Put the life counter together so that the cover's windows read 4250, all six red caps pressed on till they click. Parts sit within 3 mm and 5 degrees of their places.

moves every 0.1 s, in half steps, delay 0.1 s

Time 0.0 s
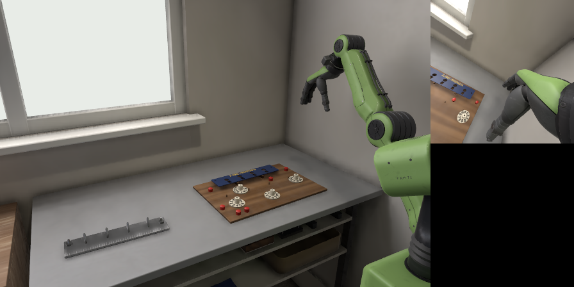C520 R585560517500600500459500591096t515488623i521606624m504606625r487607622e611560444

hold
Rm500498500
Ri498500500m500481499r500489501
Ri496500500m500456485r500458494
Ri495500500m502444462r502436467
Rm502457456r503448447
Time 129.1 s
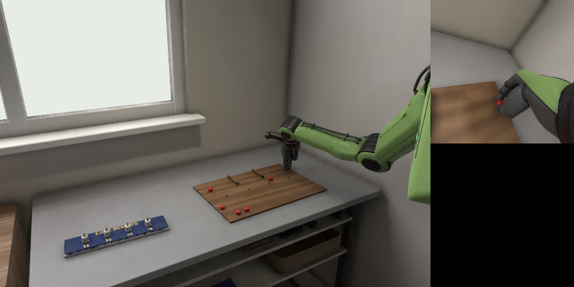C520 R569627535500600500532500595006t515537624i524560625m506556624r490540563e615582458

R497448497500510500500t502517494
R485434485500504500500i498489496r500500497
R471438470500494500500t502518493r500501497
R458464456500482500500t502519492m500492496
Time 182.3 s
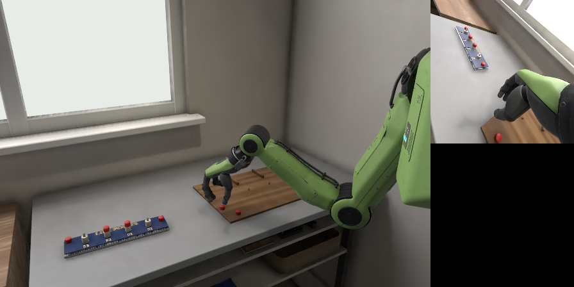C520 R505615455500600502417499555027t515526625i523568626m506568625r490540566e589603422

R561502515497524501500
R537502511498514499500
hold
hold
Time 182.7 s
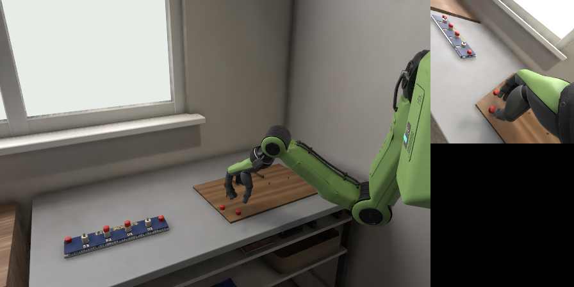C520 R517616457500600500426500567027t515526625i523568626m506568625r490540566e598603425

R500500500500500500500
hold
hold
hold
R496514500
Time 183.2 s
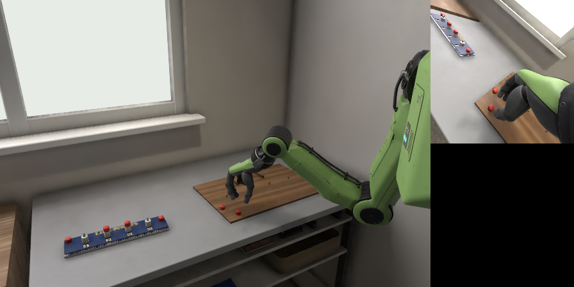C520 R517616457500600500426500567027t515526625i523568626m506568625r490540566e598603425

R494530499500498500500
R494542499498496499500
R496544498500496500500
R498536499500496500500
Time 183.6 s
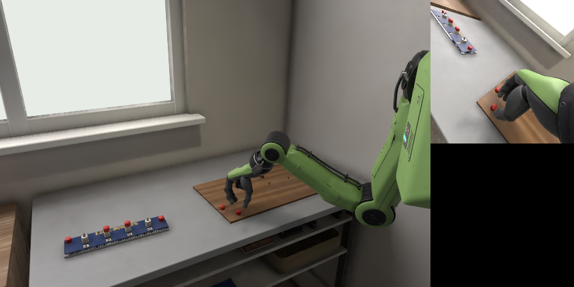C520 R516621458500600500425500566027t515526625i523568626m506568625r490540566e599604423

R500526500
hold
R500504500
hold
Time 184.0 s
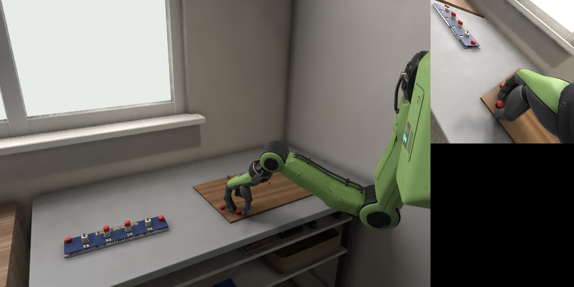C520 R516627457500600500424500564027t515526625i523568626m506568625r490540566e601604422

hold
R500500500t500507500i500494500m500495500
hold
Ri500493500m500495500
Rt500506500i500493500m500495500
Rt500506500i500493500m500495500
